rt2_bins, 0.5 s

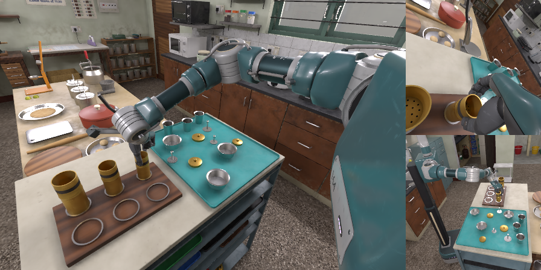R 604 -146 113, -1 -2 -100, 57 -82 1, 42, tips 15 17 125, 24 75 125, 6 75 125, -10 42 56, -22 41 51. Base. Camera 207 234 559, 33 -76 -56, -90 -43 5

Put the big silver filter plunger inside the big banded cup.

0 128 128 146 129 127 128 102 128 122 128 128 134 128 128 135 128 128 127 133 128 126 132 128 128 128
